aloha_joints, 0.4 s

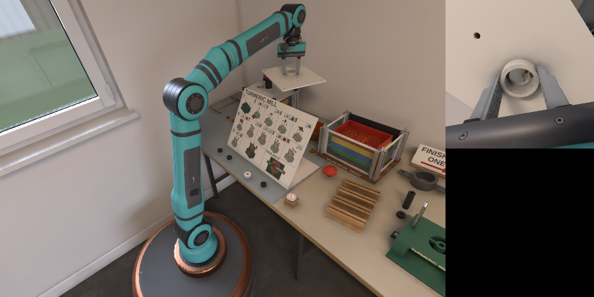R joints -8 8 73 0 98 -33, 723 95 320, 0 0 -100, -65 76 0, 47. Base. Camera -32 -697 754, 33 73 -60, 85 -51 -15
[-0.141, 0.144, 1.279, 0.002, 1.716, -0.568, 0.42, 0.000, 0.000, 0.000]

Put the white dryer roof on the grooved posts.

[0.049, 0.160, 1.321, 0.002, 1.658, -1.061, 0.34, 0.000, 0.000, 0.000]
